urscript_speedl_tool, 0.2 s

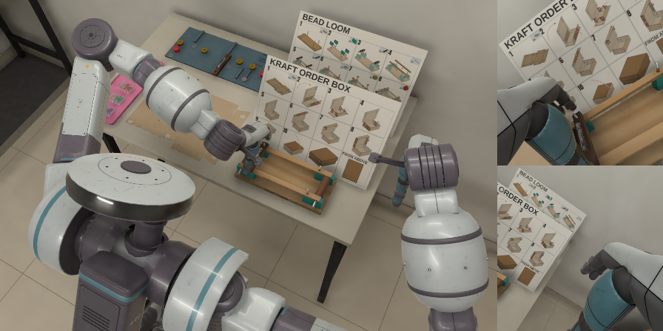R 331 941 547, -1 100 0, 47 0 88, 119, tips 21 -14 152, 30 130 154, 6 130 155. L -27 1178 776, 2 100 4, -48 4 -88, 86, tips 21 14 152, 22 -130 153, 8 -54 92. Base. Camera 2068, -4 85 53, 100 5 0

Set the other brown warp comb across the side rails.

speedl(in_tool([0.000, 0.000, 0.000, 0.00, 0.00, 0.00]), a=5) # right
rq_move(0) # right
set_thumb([0.000, 0.000, 0.000]) # right
set_index([0.000, 0.000, 0.000]) # right
set_middle([0.000, 0.000, 0.000]) # right
speedl(in_tool([-0.024, 0.002, -0.108, 0.00, 0.00, 0.00]), a=5) # left
rq_move(74) # left
set_thumb([0.000, -0.006, 0.002]) # left
set_index([0.000, 0.005, 0.005]) # left
set_middle([0.000, 0.000, 0.000]) # left
set_base([0.000, 0.000, 0.00])
